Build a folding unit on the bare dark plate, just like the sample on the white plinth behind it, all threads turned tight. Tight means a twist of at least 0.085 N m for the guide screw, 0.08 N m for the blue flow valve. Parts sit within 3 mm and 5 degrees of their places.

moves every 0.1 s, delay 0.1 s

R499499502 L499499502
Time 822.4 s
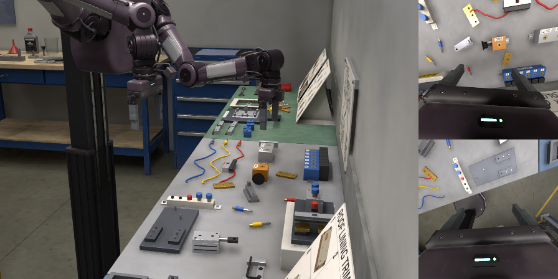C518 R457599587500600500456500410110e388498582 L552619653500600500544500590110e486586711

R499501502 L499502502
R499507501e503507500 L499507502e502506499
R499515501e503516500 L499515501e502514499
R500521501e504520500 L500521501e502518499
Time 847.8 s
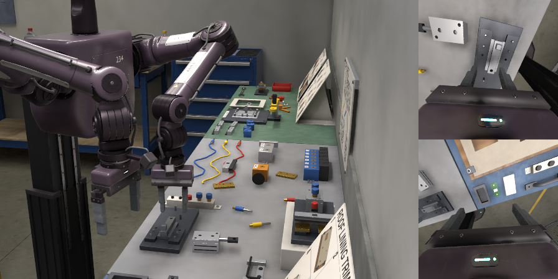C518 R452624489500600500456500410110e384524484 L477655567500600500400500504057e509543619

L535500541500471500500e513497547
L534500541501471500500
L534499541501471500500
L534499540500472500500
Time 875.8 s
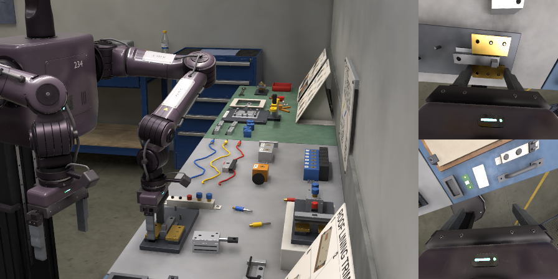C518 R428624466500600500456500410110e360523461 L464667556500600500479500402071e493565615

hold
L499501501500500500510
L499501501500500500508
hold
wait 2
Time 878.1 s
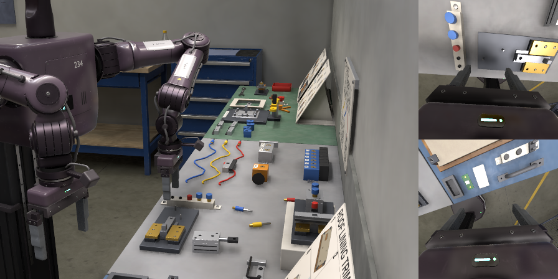C518 R428624466500600500456500410110e360524461 L473654595500600499479499402079e487555661

L509509540
L506515528501499500460
L503515515501499500465
L501511505500500500500
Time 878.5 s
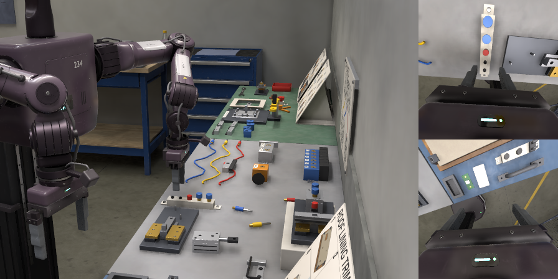C518 R428624466500600500456500410110e360524461 L477659613500600500480500402035e474558680

L499506501
hold
hold
hold
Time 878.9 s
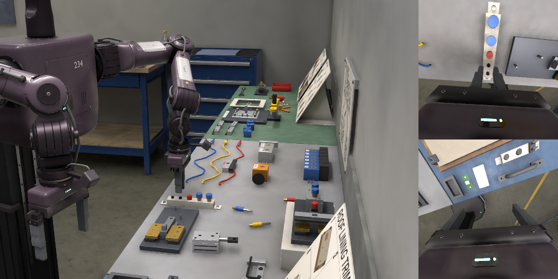C518 R428624466500600500456500410110e360524461 L477661613500600500479500402021e474559680

hold
hold
L500500500
L500500499
hold
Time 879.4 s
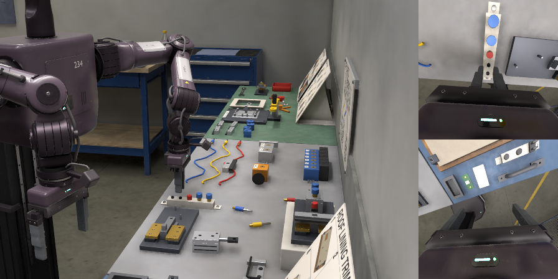C518 R428624466500600500456500410110e360524461 L477661613500600500479500402021e474559679

hold
hold
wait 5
L499503501
L499507501
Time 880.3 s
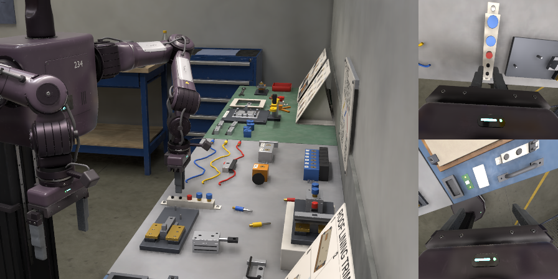C518 R428624466500600500456500410110e360524461 L477662613500600500479500402021e474559679

L500511501500501500500
L500513500
L499511500
L499507500
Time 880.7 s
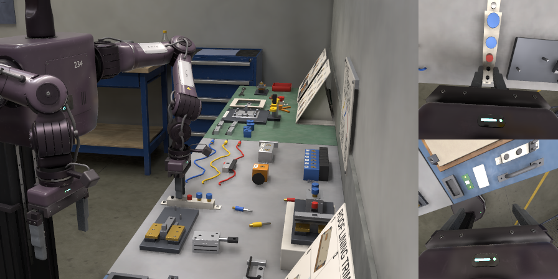C518 R428624466500600500456500410110e360524461 L477667613500600500479500402021e476561678

hold
hold
L500499501500500500478
hold
